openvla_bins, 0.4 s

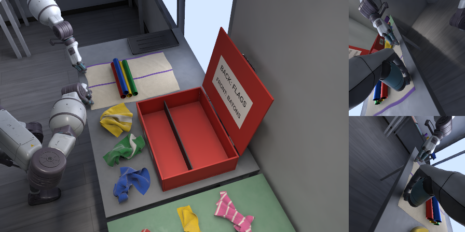R -449 -79 1646, 32 47 82, -32 -76 56, 0, tips 22 51 149, 26 66 150, 9 54 86. L -530 -272 1801, 33 51 79, -31 -73 61, 0, tips 22 -51 149, 26 -66 150, 9 -54 86. Base. Camera 1254, 0 -63 -78

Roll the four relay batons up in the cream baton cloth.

127 125 130 128 128 128 0 126 120 133 126 139 133 128 128 134 129 131 126 128 128 128 0 126 137 133 126 118 134 128 128 134 128 128 128
